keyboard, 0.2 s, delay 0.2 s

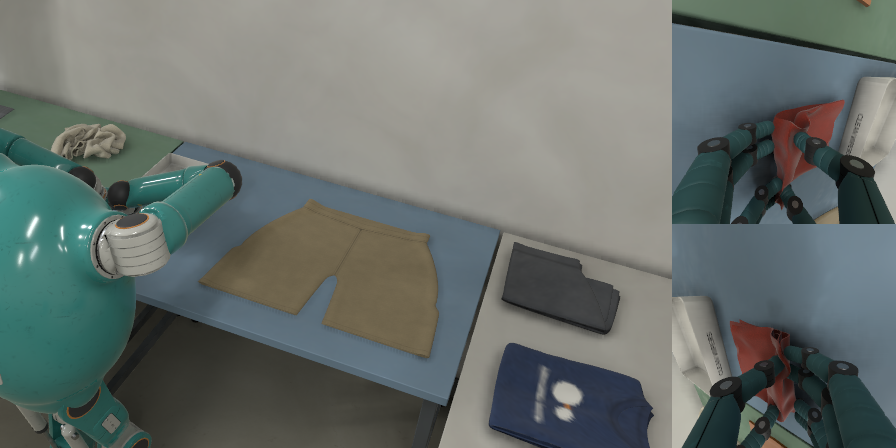R -417 1259 1593, 10 85 52, -29 53 -80, 0, tips 0 -7 146, 12 8 146, -12 6 148. L -494 1261 1623, 26 86 44, 30 -50 81, 20, tips 0 19 145, 12 -19 147, -12 -18 147. Base. Camera 2093, 5 60 80, 100 -9 0

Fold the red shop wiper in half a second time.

L> a4 r11 w1 k1 e2 j1 z29 thumb 0 3 0 index 0 -3 0 middle 0 -3 0
